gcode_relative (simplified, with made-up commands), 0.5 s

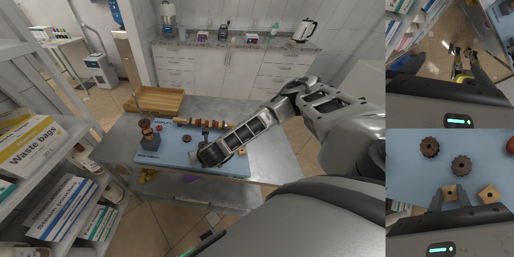R 378 -197 42, 52 -10 -85, -19 -98 0, 33. L 299 271 421, 0 0 -100, 0 -100 0, 110. Head -26 47. Camera 112 -35 545, 62 -30 -73, -44 -90 0

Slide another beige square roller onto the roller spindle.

T1 G91 G1 X1.1 Y1.9 Z18.9 A-0.2 B0.1 C0.0 S21.8
